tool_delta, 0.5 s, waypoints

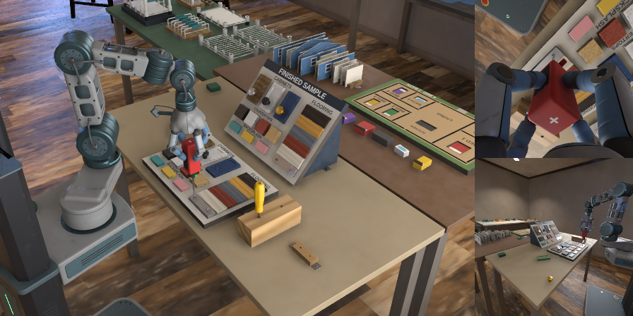R -152 925 1333, 2 100 1, 82 -2 57, 35, tips 0 -27 156, 27 0 156, 0 27 157, -27 0 156. Base. Camera 1137, -1 58 82, 100 1 0

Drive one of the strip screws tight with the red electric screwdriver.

R500500506500500500485t500520490i469500482m500466479r533500480
